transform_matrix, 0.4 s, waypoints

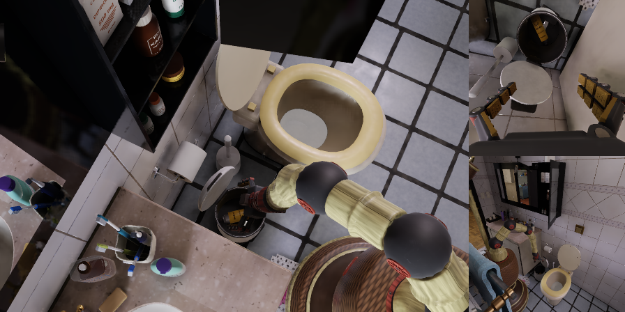R 569 33 406, 36 20 -91, -49 87 0, 132. Camera 397 268 2135, 16 -20 -97, -78 -63 0
matrix: -0.792 -0.494 0.360 0.569 -0.452 0.869 0.201 0.033 -0.412 -0.004 -0.911 0.406; gripper: 0.132

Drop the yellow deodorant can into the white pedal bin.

done
